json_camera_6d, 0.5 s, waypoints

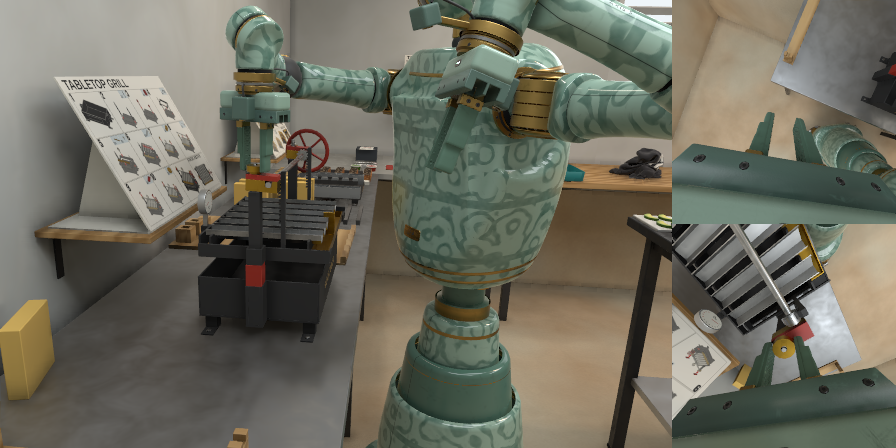R -139 -103 940, -4 96 26, 91 14 -39, 29. L 120 -72 623, -36 93 10, -10 -14 99, 28. Base. Camera 484, 3 -96 -27
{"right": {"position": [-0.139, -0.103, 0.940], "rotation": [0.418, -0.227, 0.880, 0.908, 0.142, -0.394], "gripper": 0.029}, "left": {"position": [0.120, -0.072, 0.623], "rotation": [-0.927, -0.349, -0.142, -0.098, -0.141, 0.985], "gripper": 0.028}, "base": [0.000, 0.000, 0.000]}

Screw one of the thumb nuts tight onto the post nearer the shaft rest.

{"right": {"position": [-0.138, -0.103, 0.940], "rotation": [0.485, -0.217, 0.847, 0.874, 0.158, -0.460], "gripper": 0.044}, "left": {"position": [0.120, -0.072, 0.623], "rotation": [-0.926, -0.349, -0.142, -0.098, -0.141, 0.985], "gripper": 0.028}, "base": [0.000, 0.000, 0.000]}
